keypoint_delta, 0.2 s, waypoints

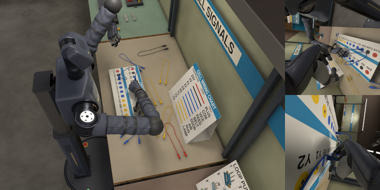R -20 1321 1093, 35 61 71, -86 -9 49, 0, tips 15 37 106, 18 57 109, 6 45 62, -10 43 55, -22 42 51. L -147 1095 1273, 55 82 -15, 22 3 98, 14, tips 18 -27 106, 17 -67 108, 7 -44 74, -10 -41 66, -21 -39 59. Base. Camera 1385, 1 79 61, 100 -1 0

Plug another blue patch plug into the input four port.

R498511497509495498509497499t506521487i505478483m500499501r500500500l500500500 L502500499500500501500500501t500500500i500500500m500501499r500500500l500500500
